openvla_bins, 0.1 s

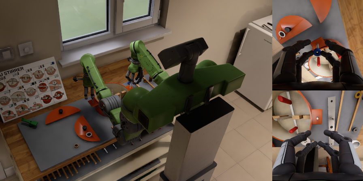R -8 -60 1849, -7 75 65, 82 -33 47, 34, tips 18 -25 147, 18 25 147, -18 8 146, -18 -8 146. L -284 25 1764, -7 75 66, -8 -66 75, 37, tips 18 27 147, 18 -26 147, -18 -17 147, -18 16 147. Base. Camera 1367, 7 -75 -65

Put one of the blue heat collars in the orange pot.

128 128 128 128 128 128 68 128 128 128 128 128 128 128 128 128 128 128 128 127 131 131 128 128 128 74 128 128 128 128 128 128 128 128 128 128 128 128 128 128 128
